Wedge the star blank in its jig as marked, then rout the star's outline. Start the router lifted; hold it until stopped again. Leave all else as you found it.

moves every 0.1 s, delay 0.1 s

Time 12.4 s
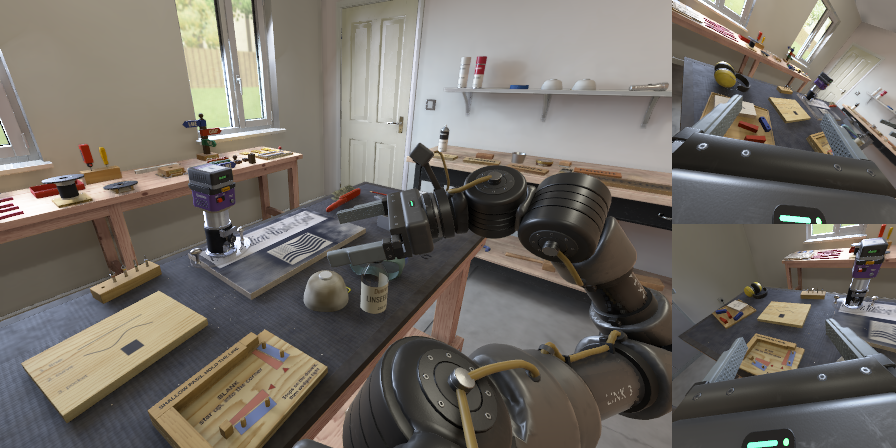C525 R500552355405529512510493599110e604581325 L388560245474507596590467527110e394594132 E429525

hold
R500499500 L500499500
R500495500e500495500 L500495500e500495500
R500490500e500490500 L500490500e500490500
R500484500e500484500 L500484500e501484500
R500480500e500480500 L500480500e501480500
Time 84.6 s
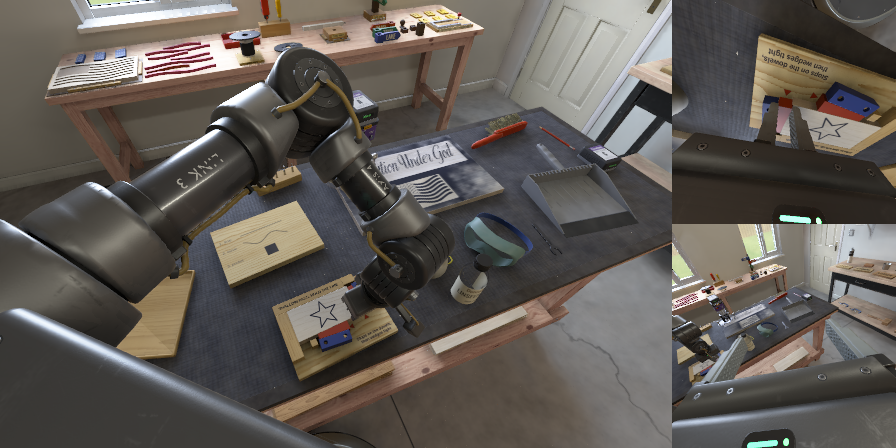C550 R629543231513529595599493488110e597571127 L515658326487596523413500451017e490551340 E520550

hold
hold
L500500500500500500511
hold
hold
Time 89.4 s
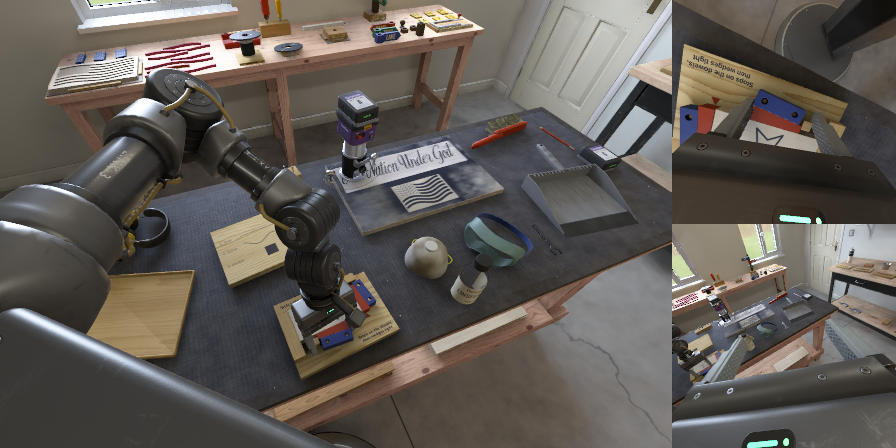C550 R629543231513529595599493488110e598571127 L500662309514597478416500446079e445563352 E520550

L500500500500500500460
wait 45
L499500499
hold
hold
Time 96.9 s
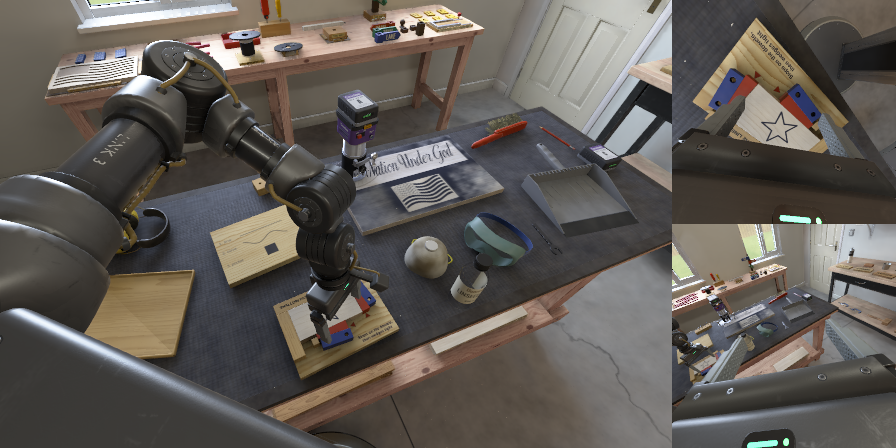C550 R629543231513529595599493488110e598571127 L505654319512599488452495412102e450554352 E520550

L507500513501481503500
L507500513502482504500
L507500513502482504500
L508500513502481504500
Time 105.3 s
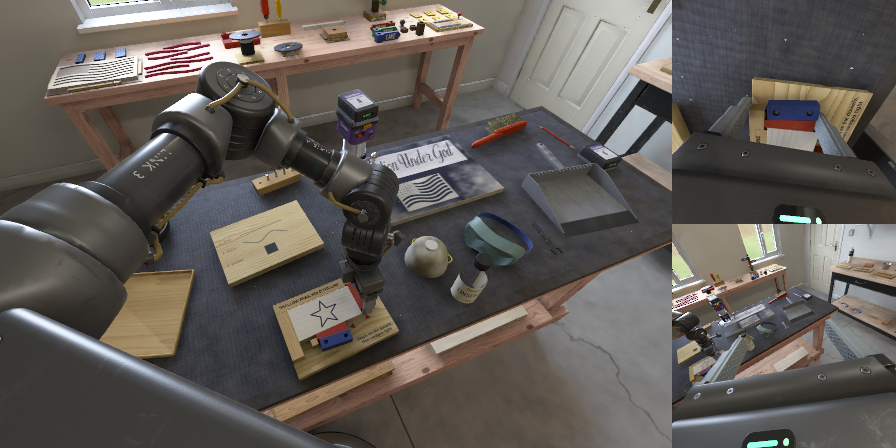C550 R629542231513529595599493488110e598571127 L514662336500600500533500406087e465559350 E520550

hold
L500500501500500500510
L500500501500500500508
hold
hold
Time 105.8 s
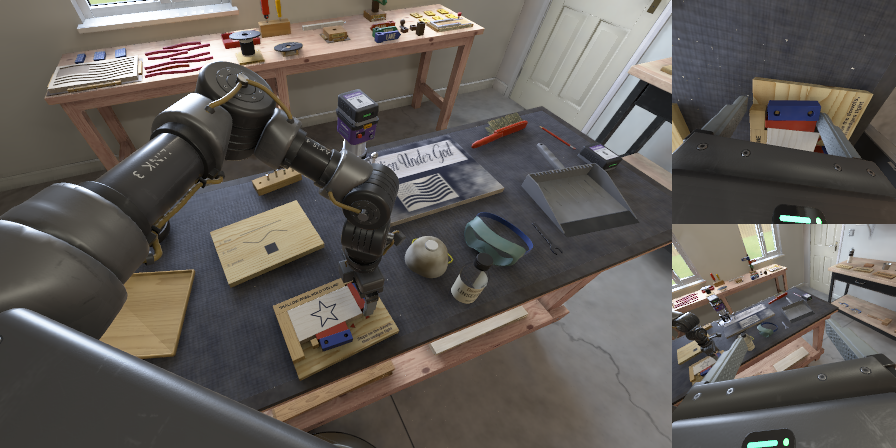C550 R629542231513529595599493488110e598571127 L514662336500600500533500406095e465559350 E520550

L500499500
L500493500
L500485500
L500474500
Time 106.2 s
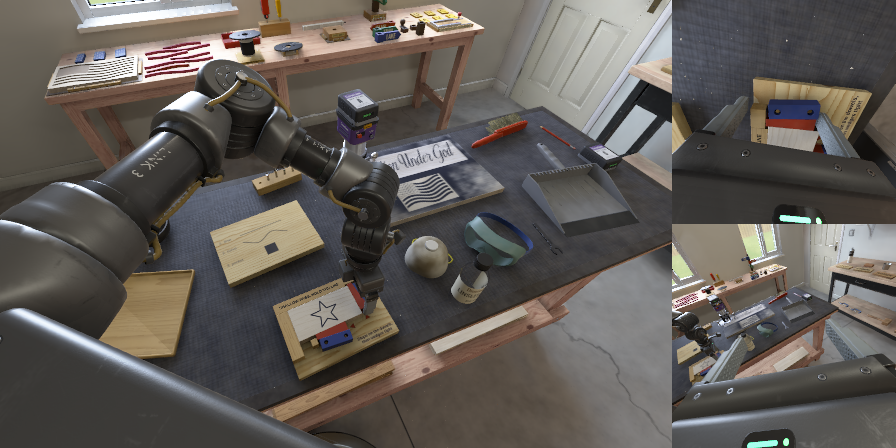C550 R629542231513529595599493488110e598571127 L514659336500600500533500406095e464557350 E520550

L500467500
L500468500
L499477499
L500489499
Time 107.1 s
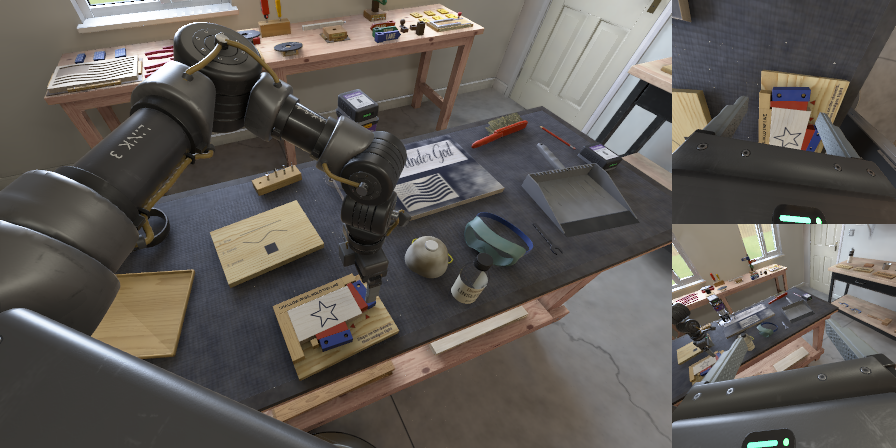C550 R629542231513529595599493488110e598571127 L514647336500600500533500406095e463548350 E520550

R504500515500496500460e529504514 L499493504501499497500
R509500529500493500460e545499522 L500485509502498494500
R512501542500490500460e550492525 L500480513503498492500
R511501552500488500460e550481527 L499475519504497489500
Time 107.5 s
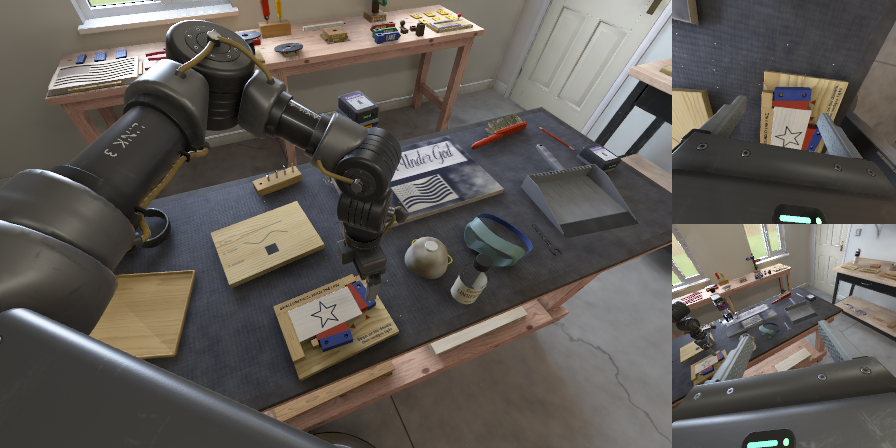C550 R632543241505529596600494497070e613571135 L514643339507600503535500406100e457546352 E520550

R509502556500487500460e549477530 L497474524505496488500
R504504558499487500462e548480535 L496476529506496487500
R499506559499488500500 L496481532506496486500
R493508559499489500500 L495486535506496486500
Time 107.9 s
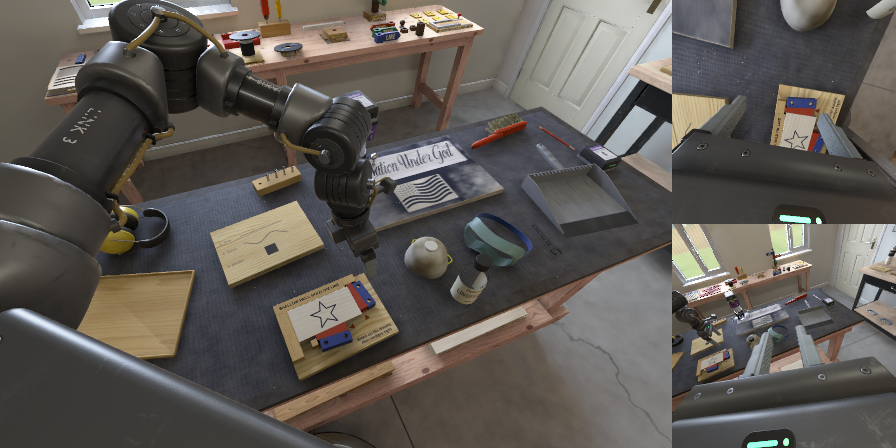C550 R634544260489530595599494513019e632563148 L513634348521597510539501408100e442542352 E520550

R487510559499491500500 L494491537506495486500
R481511556500492500500 L494494538506495486500
R476512554500493500500 L494496540507496486500
R472513551499494500500 L493497540507496486500
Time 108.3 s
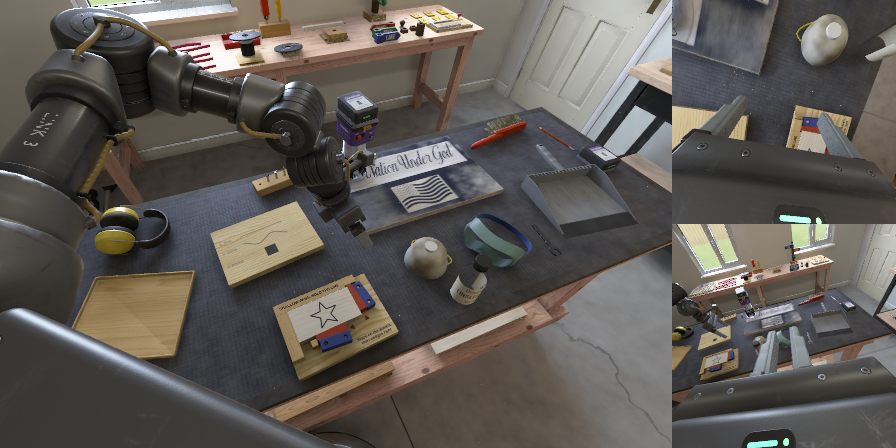C550 R629549283477531592596494526017e645556165 L511631362538590520545501411100e425547351 E520550

R469515550498495500500 L493498540507496487500e468515494
R466516548498495500500 L494498540507495487500e471515493
R464516546499496500500 L494498539508496487500e473517492
R461516543499498501500 L494497538508496487500e475518492
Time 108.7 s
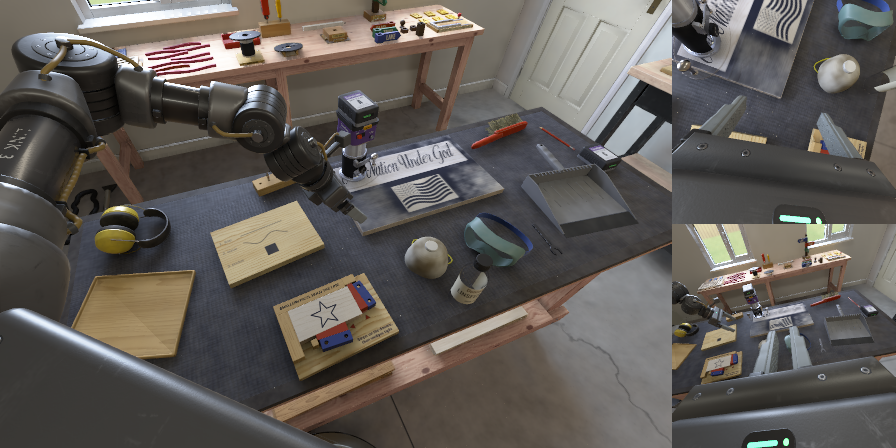C550 R616554302471533590594495533017e655549185 L508630378552580530550501413100e413553348 E520550

R459517541499498501500 L493498537509496487500
R458516540499498500500 L493497537509495486500
R459517540498498500500 L492497537509495487500
R458518540e501492568 L493497536508495487500
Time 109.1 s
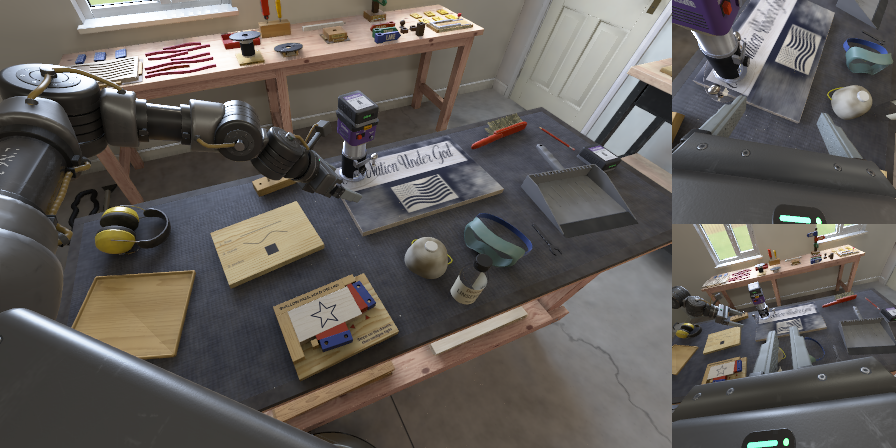C550 R599562321467535588593496536017e659546211 L505629395563564544556501417100e406561345 E520550

R458518540498499500500e496492569 L493496536509496487500
R459517540498499500500 L494497535509496487500
R459516540498498500500 L493497535509496487500
R458517540 L493499534509495488500
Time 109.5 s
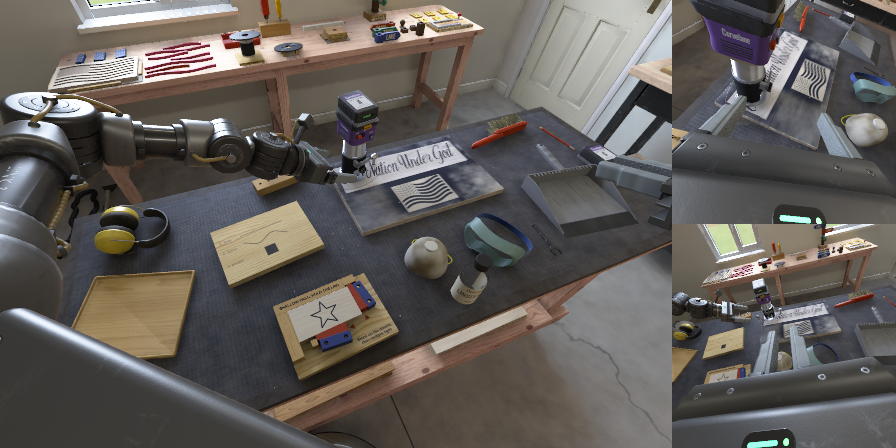C550 R584568335466537587593497538017e656544238 L503628407569549553560501420100e404569343 E520550

R459517540499498500500 L493500532509496488500
R459517540498498500500 L494502528508496489500
R460517540e472506556 L495504522506497491500
R459516540499499500500e469506553 L497505515505498494500
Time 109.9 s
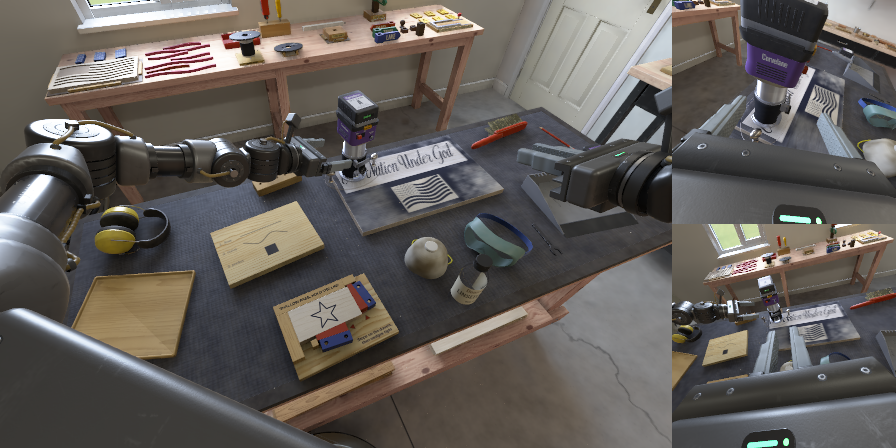C550 R568575351464539585592498540017e646547262 L500628419573532561564500423100e406577342 E520550

R459517539499499500500e467509549 L498505508503498496500
R459516539498498500500e465509547 L500502503502499498500
R460516539498498500500e463510542 L500501500
R462515538e463508538
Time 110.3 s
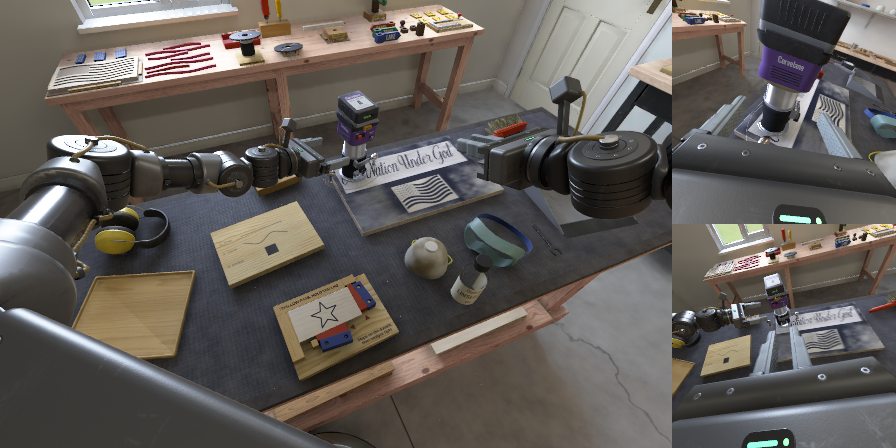C550 R551582367462541583591499542017e632550280 L500630423573526563566500425100e408581342 E520550

R466514534499499501500e466508531
R475510525499499500500e475507523
R484506516e482504514
R493502508e491502507
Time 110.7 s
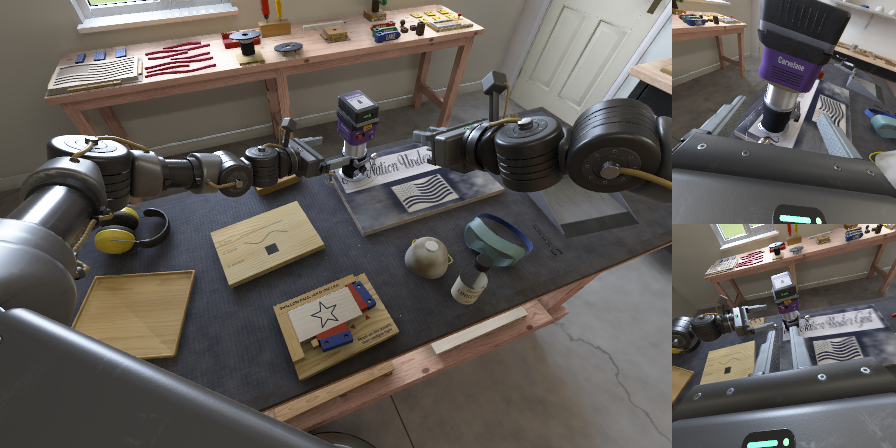C550 R539587379461543581590500544017e621553290 L500630423573526563566500425100e408581341 E520550

hold
hold
hold
hold
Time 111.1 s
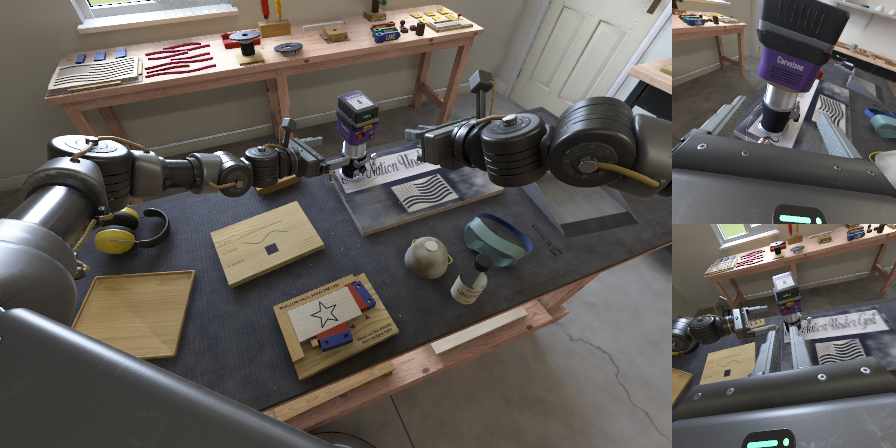C550 R537587380461542582590500544017e620553291 L500630423573526563566500425100e408581342 E520550

hold
L503501504
L508502508
L515504514501501500500
L520506519501501501500
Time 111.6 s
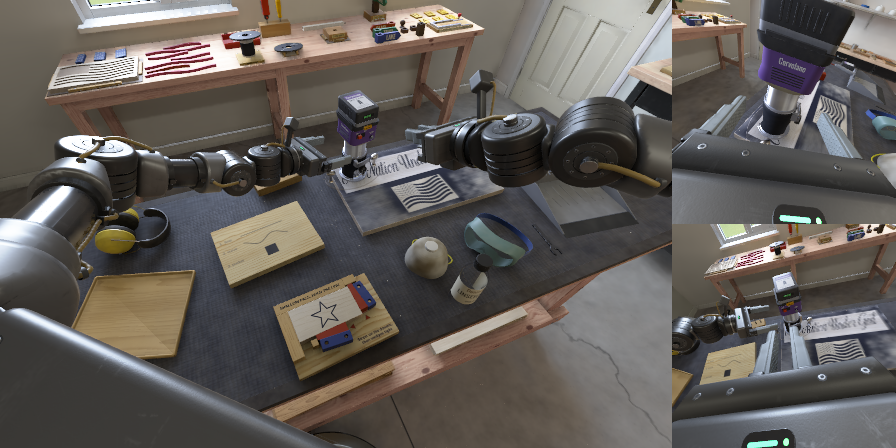C550 R537587380461542582590500544017e620553291 L503630426573526563565501424100e412582343 E520550

L524508522501501501500
L526508523
L525509521
L522507518
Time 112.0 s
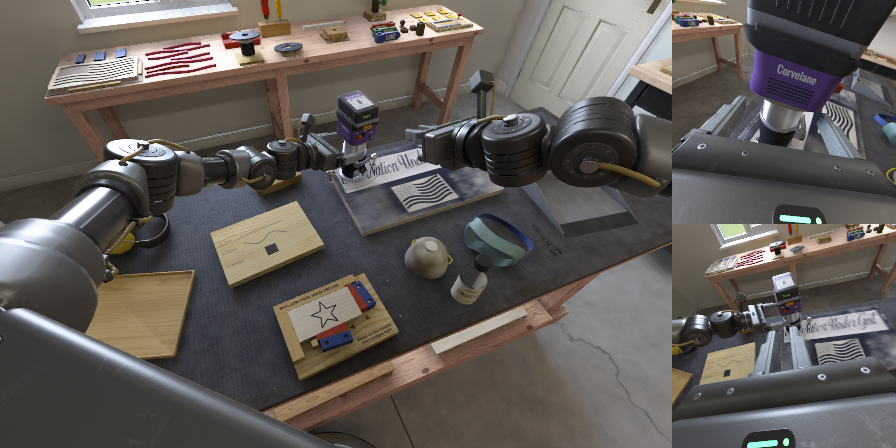C550 R537587380461542582590500543017e620553291 L512633434574526562564502423100e428586345 E520550

L517506513
L511504509
hold
L501500502
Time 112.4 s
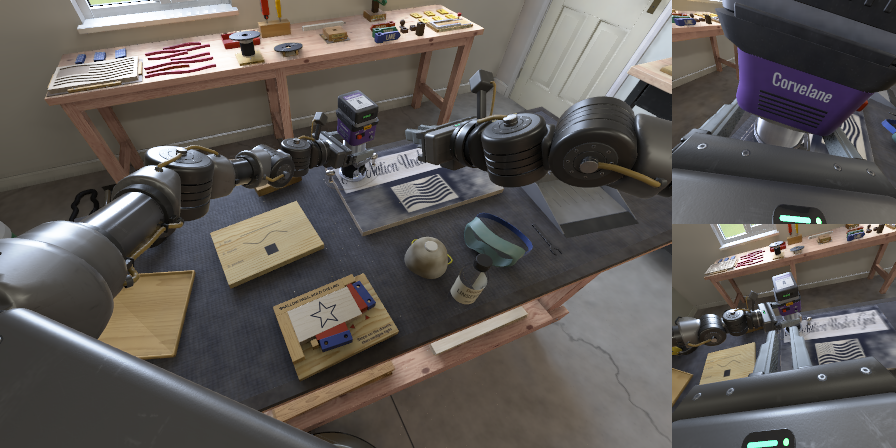C550 R537587380461542582590500544017e620553291 L517635438574526563564502424100e438588345 E520550

L500499500
hold
hold
L500500500500500500460
L500500500500500500460
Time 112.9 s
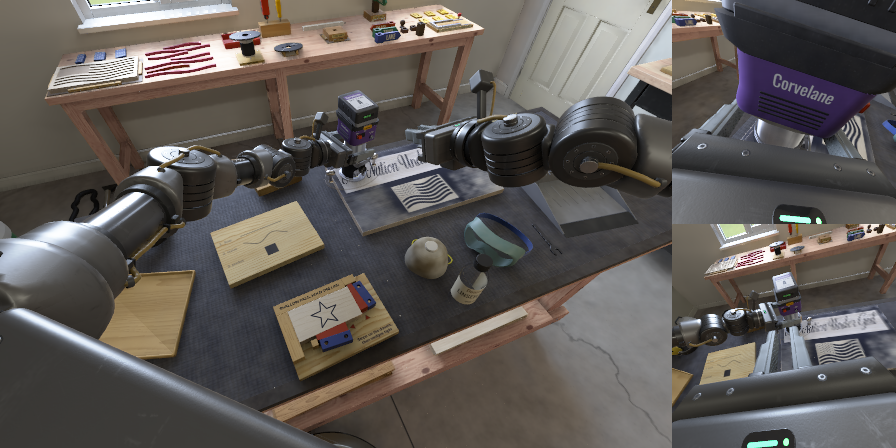C550 R537587380461542582590500544017e620553291 L517635439574526563565502424098e438588345 E520550

L500500500500500500460
L500499500500500500460
L500499500500500500460
L500499500501500500490
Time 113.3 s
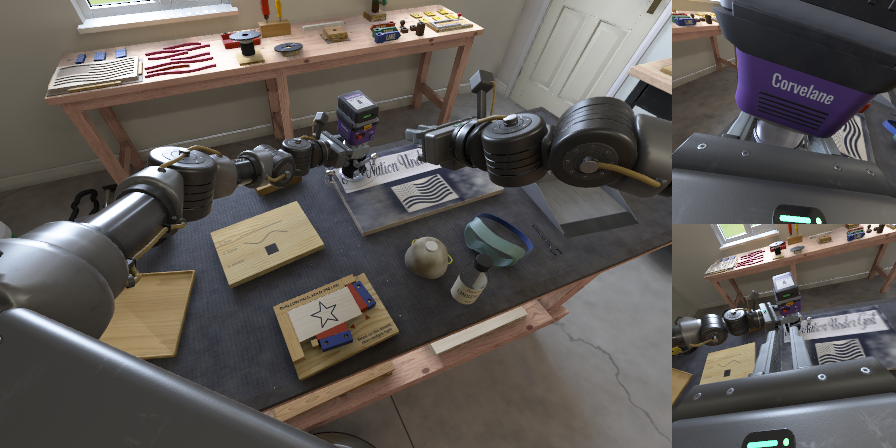C550 R537587380461542582590500544017e620553291 L517635439574526563565502424061e438588345 E520550

L499497500501500500490
L499494500500500500490
L500487501
L500478500
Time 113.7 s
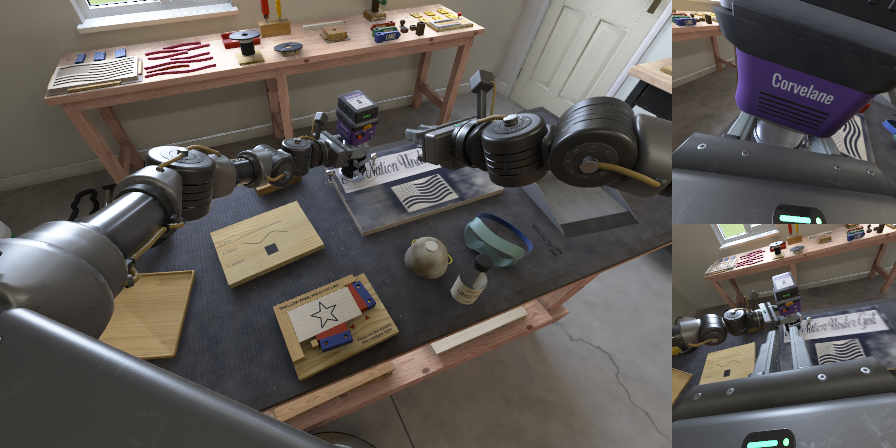C550 R537587380461543581590500544017e620553290 L517635438573527562564501424061e437587345 E520550

L500471499
L500470498
L500476496
hold
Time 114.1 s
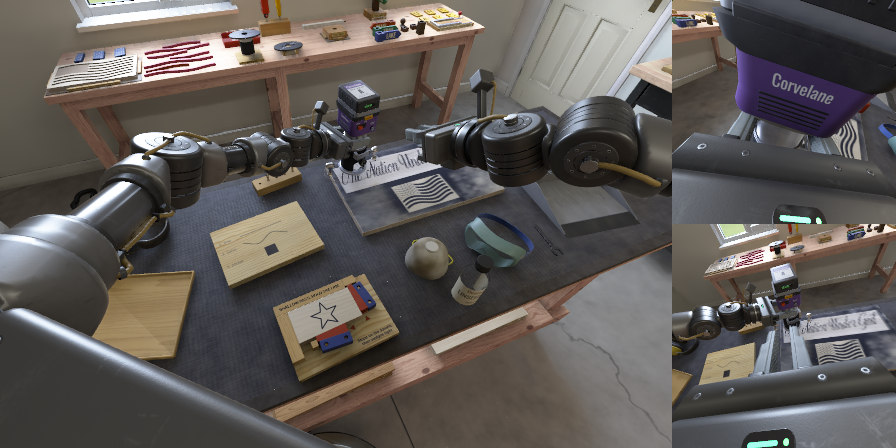C550 R537587380461543581590500544017e620553290 L517628438573527562564502424061e434583346 E520550

hold
hold
hold
L499492497502500499500
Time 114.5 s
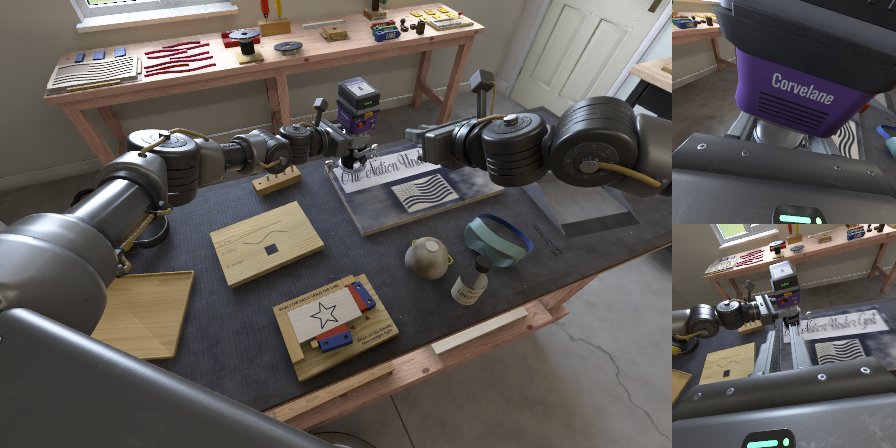C550 R537588380461543581590500544017e620553289 L517628438573527562564502424061e433582346 E520550

hold
L500491496
L501488495
L503482493501501498500
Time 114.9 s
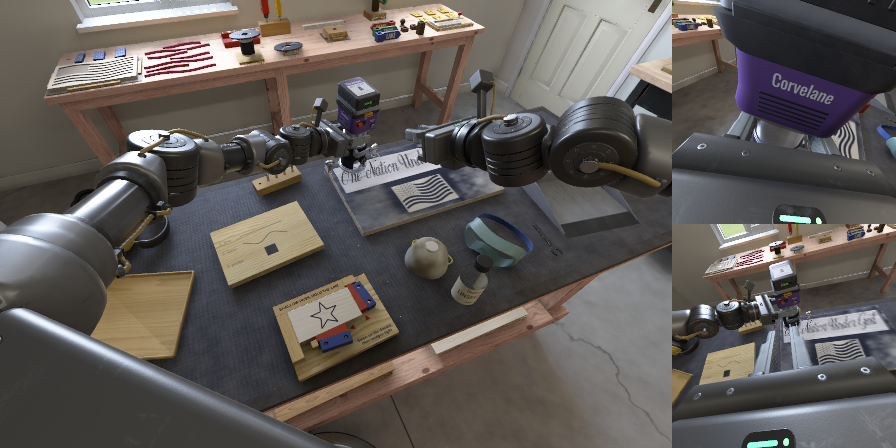C550 R537587380461543581590500544017e620553290 L517627438573527563565502424061e432582346 E520550

L504474490e489483504
L507468483501502498500e484477504
L512463476500502499500e482476504
L518469467500503499500
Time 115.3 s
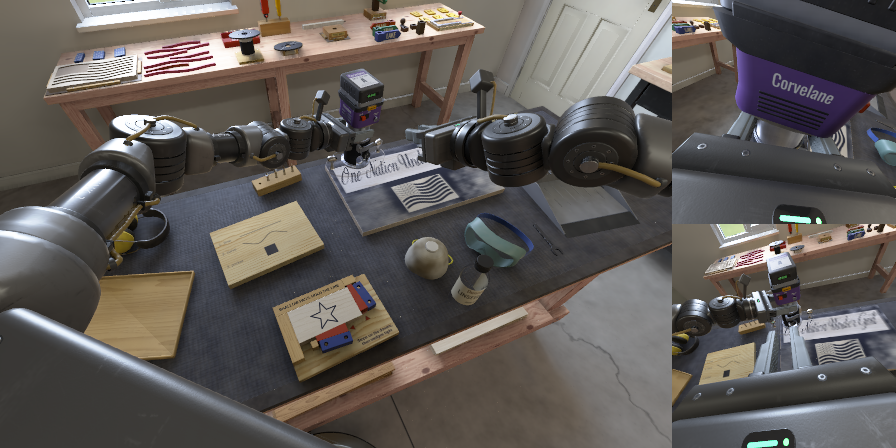C550 R537587380461543581590500544017e620553290 L520618433575526561563501422061e427574348 E520550

L522478461500504498500
L522488461500504498500
L519490467500503498500
L514489476501502498500
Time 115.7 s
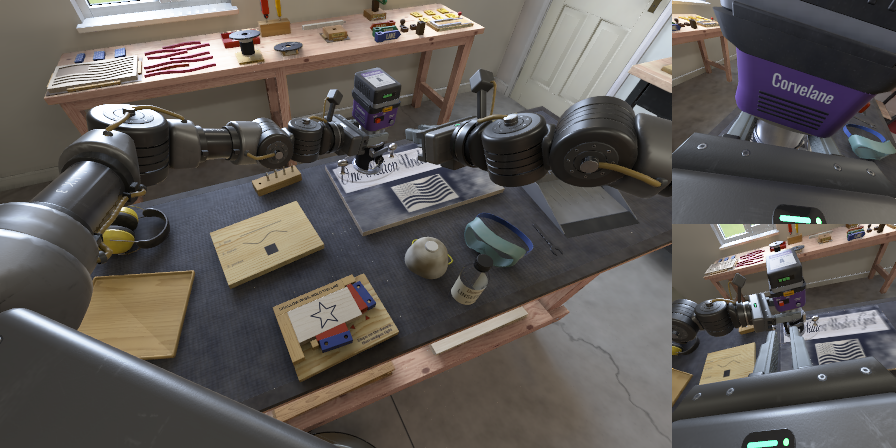C550 R537587380461543581590500544017e620553290 L528614420577527558560500420061e424572348 E520550

L509489483501502499500
L505491489
hold
hold
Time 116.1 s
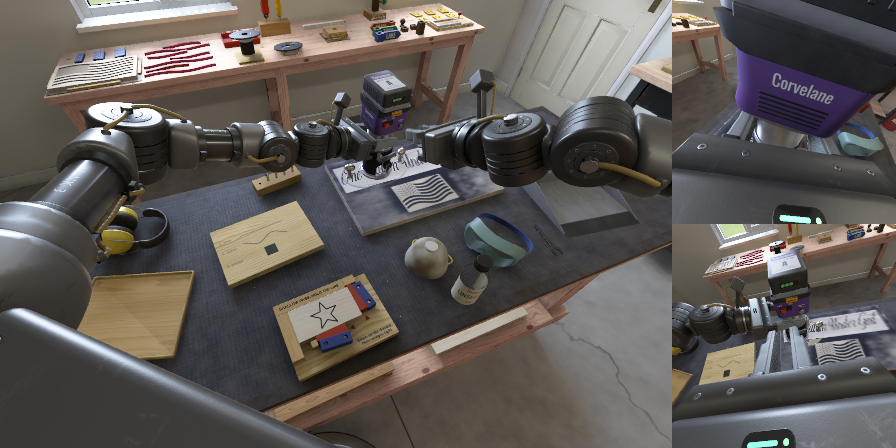C550 R537587380461543581590500544017e620553290 L531613416578527556558500419061e424572348 E520550

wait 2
L499493497
L499492496
L499491495
L499490495
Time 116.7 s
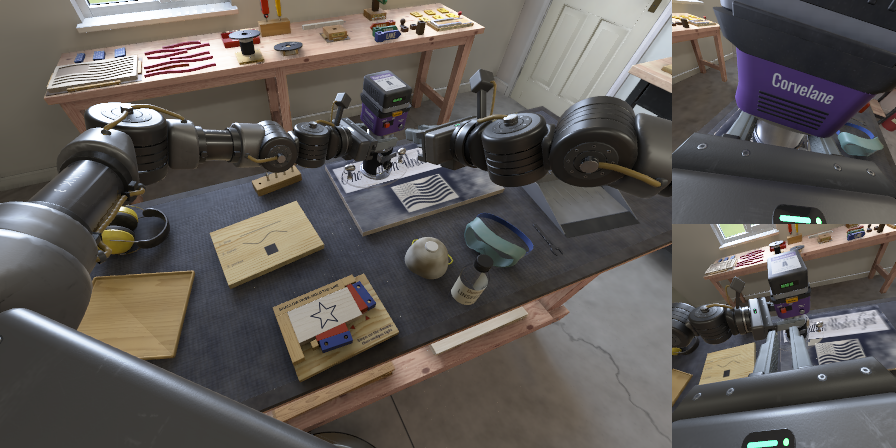C550 R537587380461543581590500544017e620553290 L531613415578526556558500419061e423572348 E520550

hold
hold
hold
R497500502
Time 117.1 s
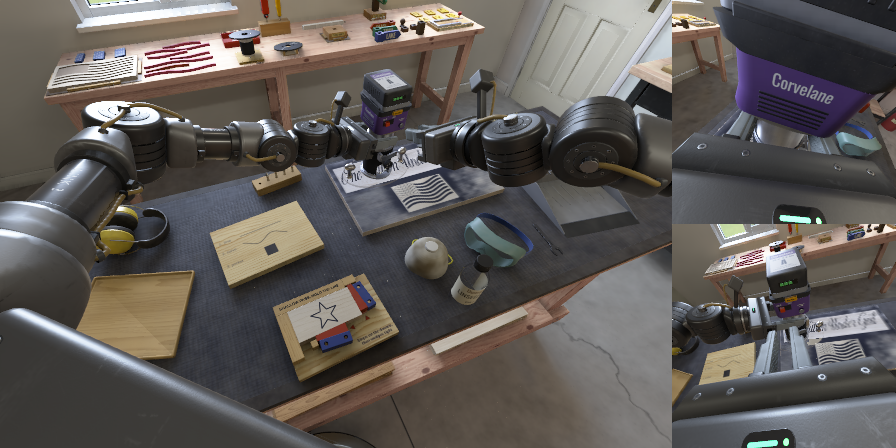C550 R537587380461543581590500544017e620553290 L531612415578526556558500419061e423571348 E520550

R494503508
R489508517
R485511524500500501500
R484512528
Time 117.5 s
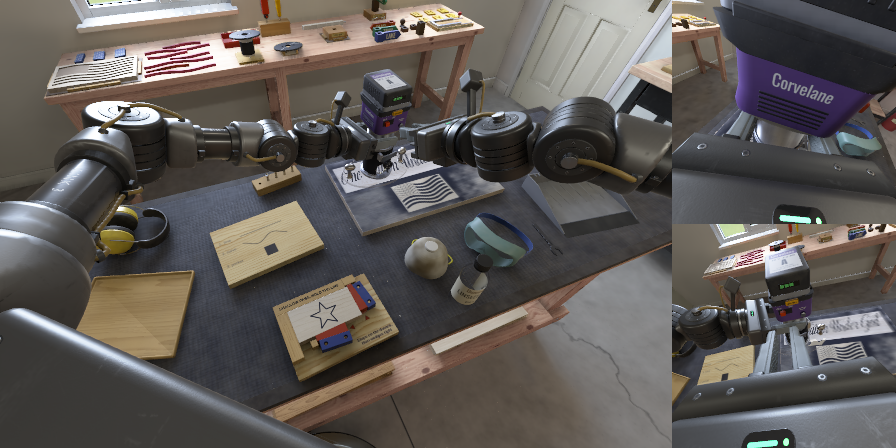C550 R534591387460543581590500544017e614556294 L531612415578526556558500419061e423571348 E520550

R485511527
R488509521
R491507515
R495504509
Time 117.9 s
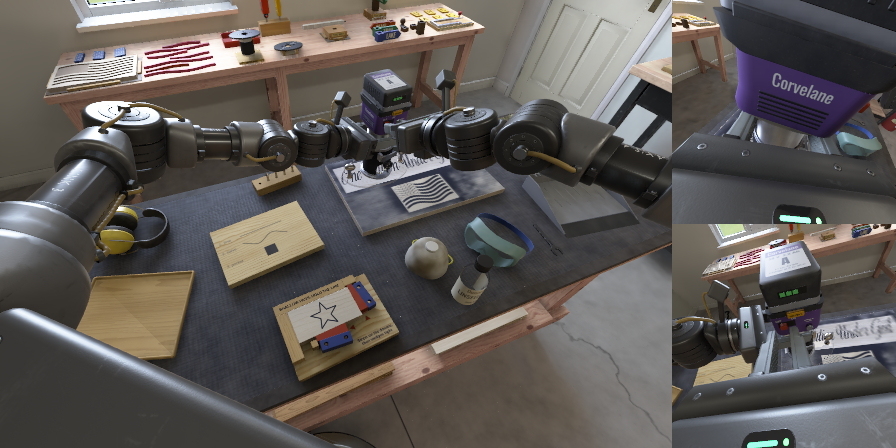C550 R529595397460543581590501544017e605559298 L531612415578526556558500419061e423571348 E520550

R498501504
R502499501
R504498500
R507498501
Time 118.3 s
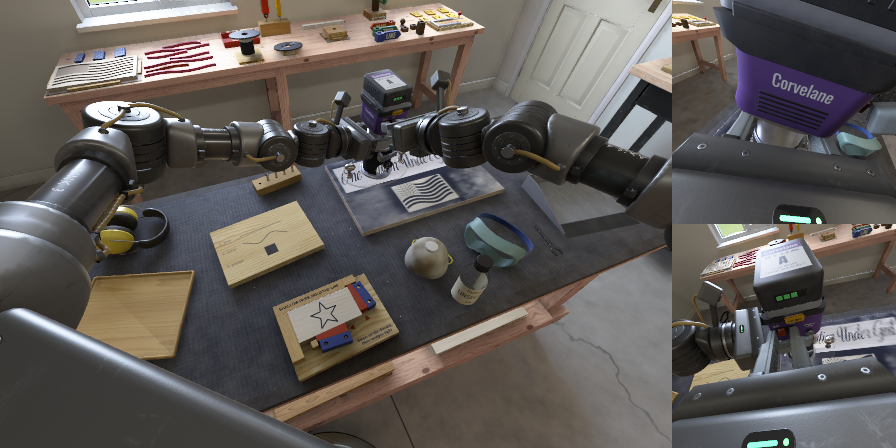C550 R529596399460543581590501544017e603559299 L531612415578526556558500419061e423571348 E520550

R508498501
R508498501
R506498500
R501497497
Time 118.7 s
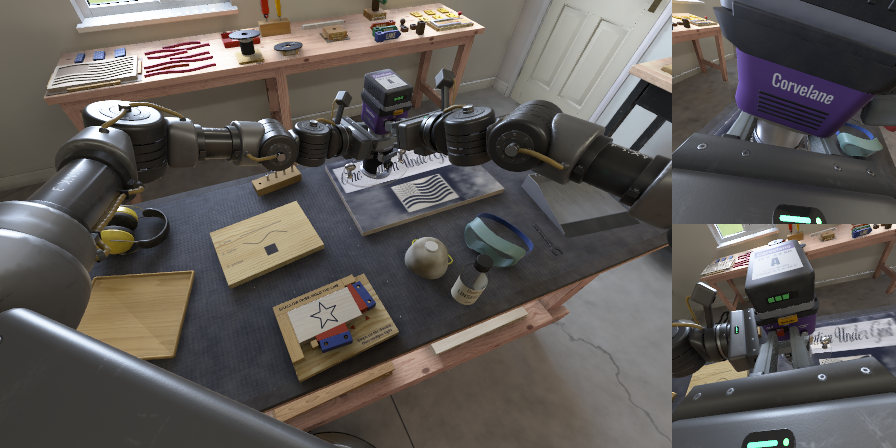C550 R531596400460542581590501544017e604560299 L531612415578527557559500419061e423571348 E520550

R497497494 L499493496501501498500
R499494490
R503492484
R509486475
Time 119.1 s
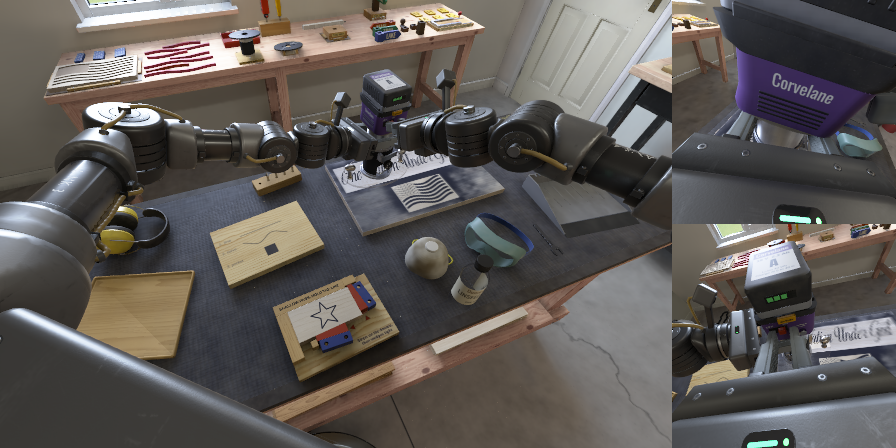C550 R532595398460542581590501543017e606559298 L531612415578526557559500419061e423572348 E520550

R513482466
R516479461
R516480461
R512484470
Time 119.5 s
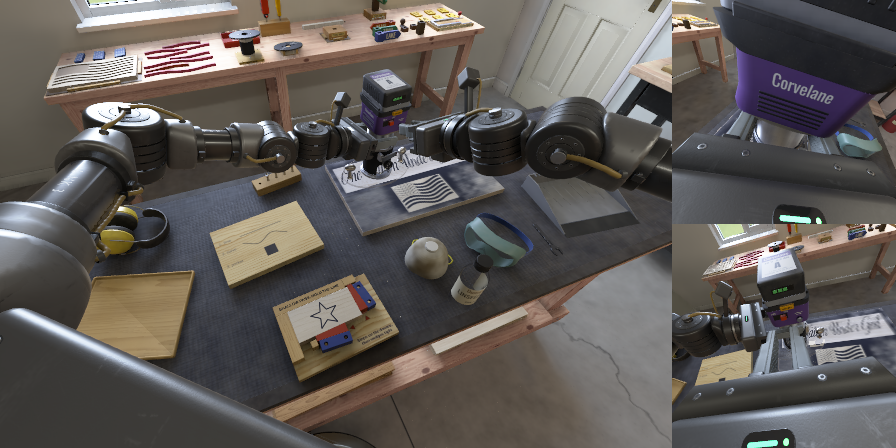C550 R537589385460542582590501543017e617555291 L531612415578526557559500419061e423572348 E520550

R508489479
R502494489
hold
R499498497
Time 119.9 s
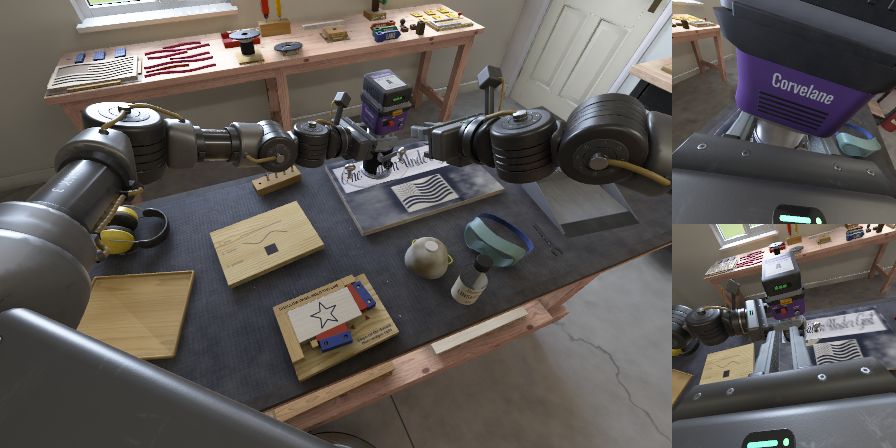C550 R540586380460542581590501544017e621553289 L531612415578526556558500419061e423572348 E520550

hold
hold
hold
hold
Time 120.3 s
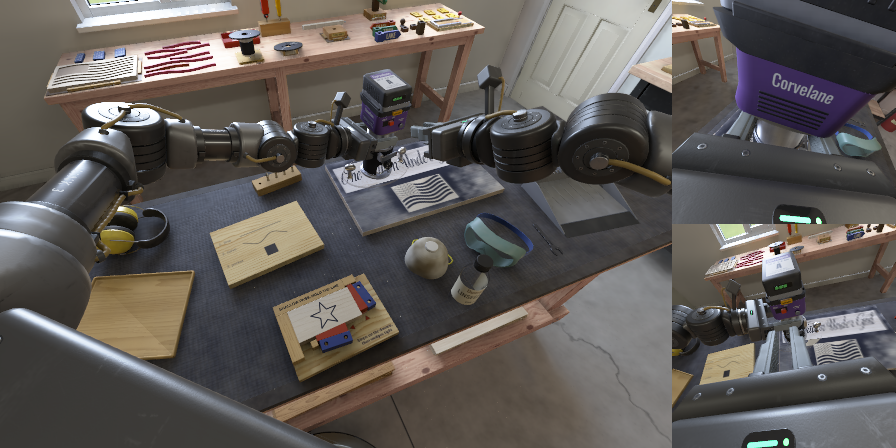C550 R540586380460542581590501544017e621553289 L531612415578526556558500419061e423572348 E520550

R499497496
R499496494
hold
hold
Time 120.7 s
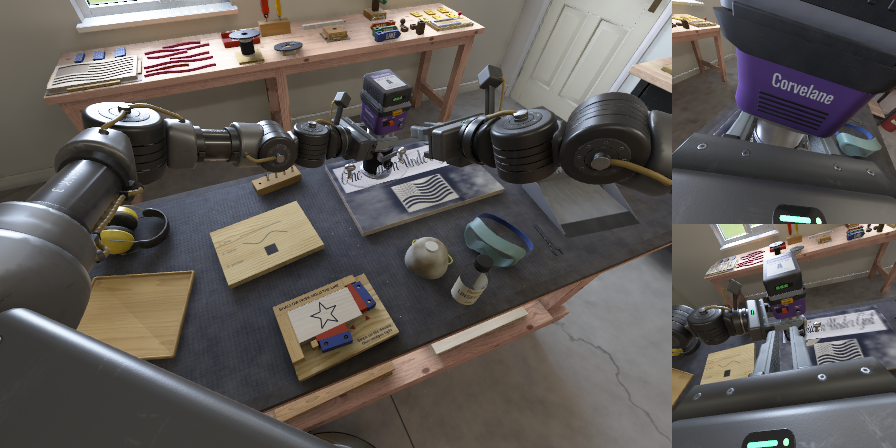C550 R539586379460542581590501544017e622553288 L531612415578526556558500419061e423572348 E520550

hold
hold
L497494494501501499500
L495494490501503499500
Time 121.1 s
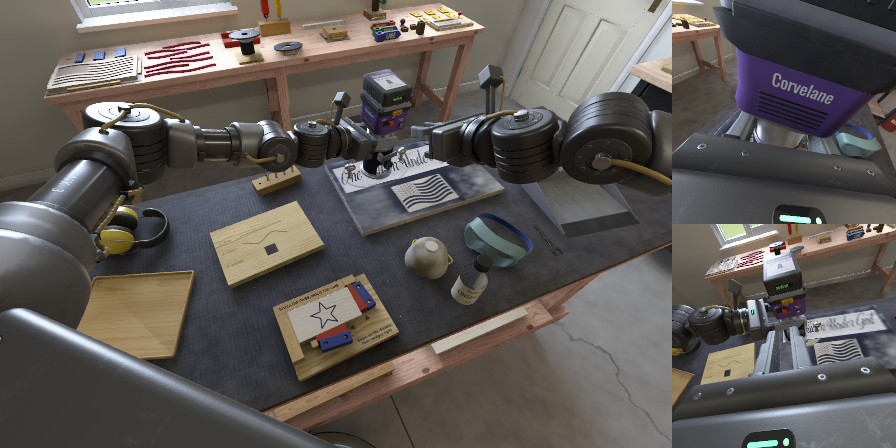C550 R539586379460542581590501544017e622553288 L530612414579526556558500419061e423572348 E520550

L490495482500506499500
L485495474500509499500
L479496466501512499500
L474496461501515499500
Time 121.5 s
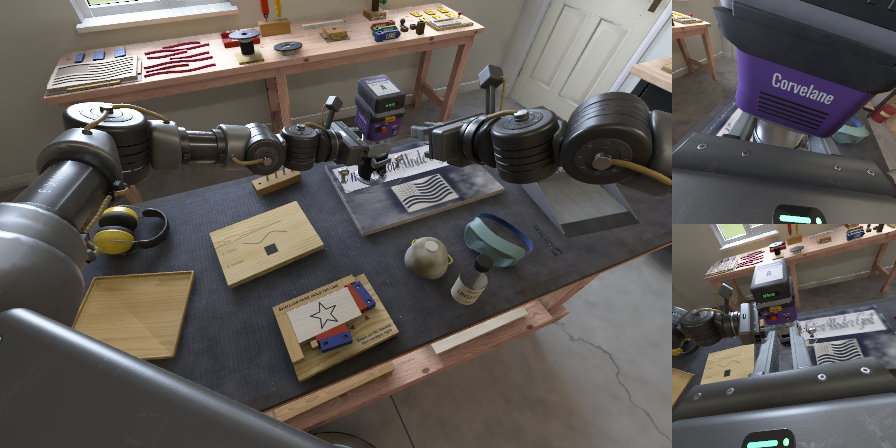C550 R539586380460542581590501544017e621553288 L525613406584526547549500413061e414571346 E520550

L471497456500517499500
L469496455500519499500e464491487
L468496454500520499500e467490487
L468495454501519499500e470489487
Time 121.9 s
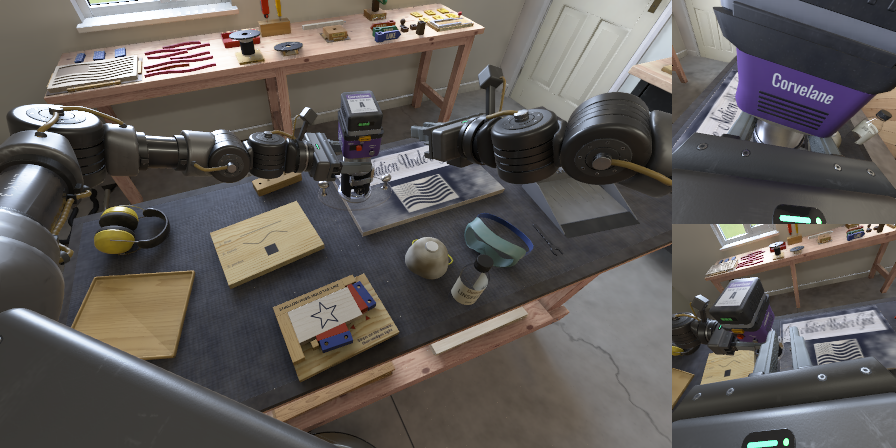C550 R540586380460542581590501544017e622553289 L514614390593526525526500403061e400568341 E520550

L472496452500519499500
L477495449500519499500
L483495445500520499500
L487495442500520499500
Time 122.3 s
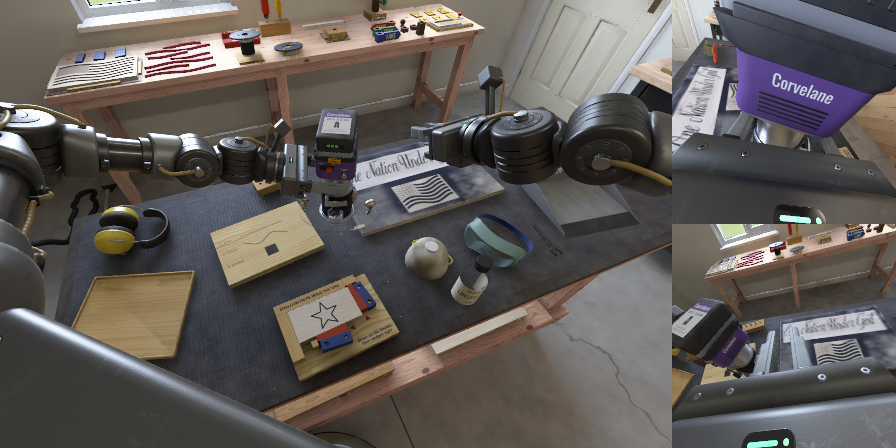C550 R540586380460542581590501544017e622553289 L504614372597526500500501400061e391565336 E520550

L492496439499520500500
L495496437499519500500
L499498435500520499500e499494500
L500501437499520499500
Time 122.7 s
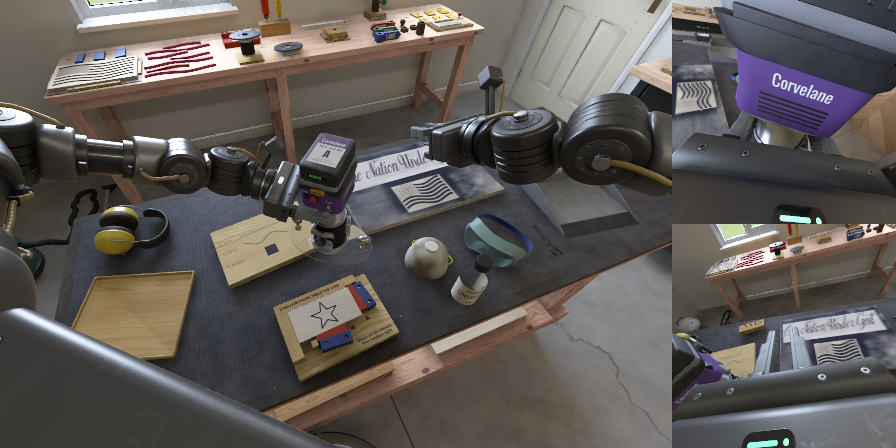C550 R540586380460542581590501544017e622553289 L502614349593526476474501403061e388562334 E520550

L502509441499520499500
L504516448499519500500
L506525460499516500500
L507527475499511500500
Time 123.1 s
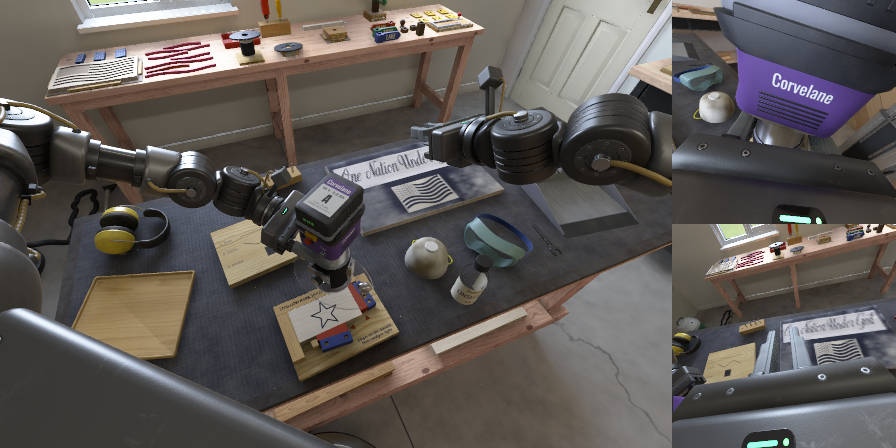C550 R540586380460542581590501544017e622553289 L504620330585526454451502413061e393564338 E520550

L505525486499506500500
L502518490
L499508491
L497501490
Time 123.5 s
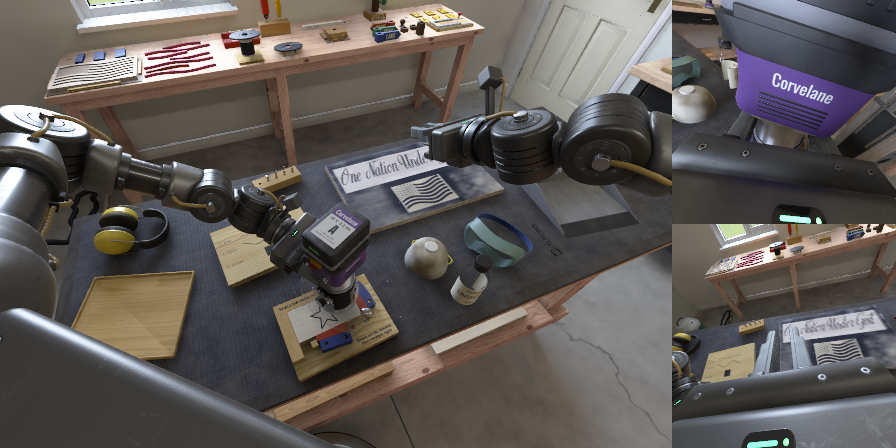C550 R539586380460542581590501544017e622553289 L505630325582526449447501415061e398569339 E520550

hold
L499495496
hold
L500496499499500499500
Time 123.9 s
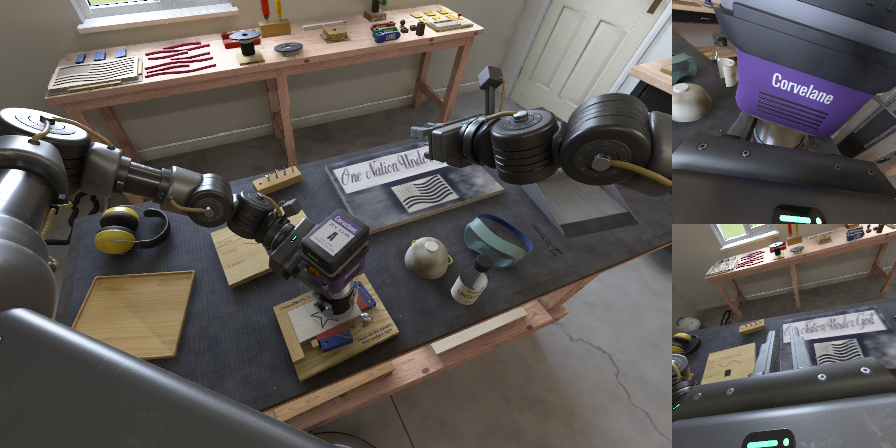C550 R540586380460542581590501544017e622553289 L505630324582526449447501415061e398570339 E520550

hold
hold
L499497499499500500500
L499499499
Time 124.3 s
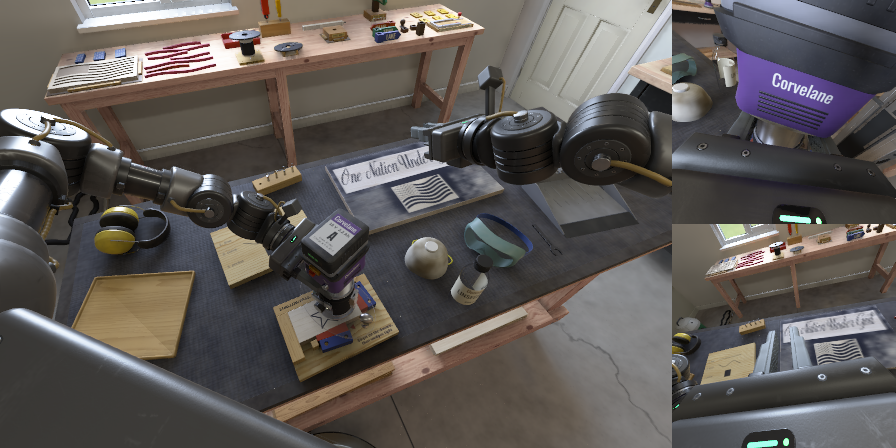C550 R540586380460542581590501544017e622553289 L505630324582526449447500415061e398570339 E520550

L500501499
L500502499
L500502499
L499501499
